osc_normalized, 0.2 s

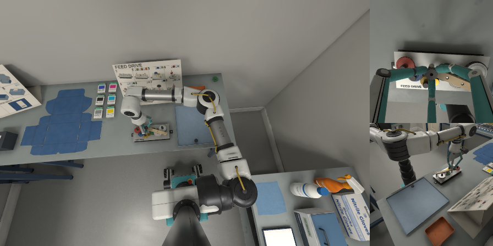R 455 202 880, 0 0 -100, -49 -87 0, 19, tips 0 -15 198, 14 7 199, -13 9 199. Base. Camera 110 -9 1788, 36 -4 -93, -12 -99 0

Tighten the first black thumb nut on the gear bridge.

[0.000, 0.000, 0.000, 0.000, 0.001, -0.224, 0.79, 0.000, 0.000, 0.000, 0.000, 0.000, 0.000, 0.000, 0.000, 0.000, 0.000, 0.000, 0.000]
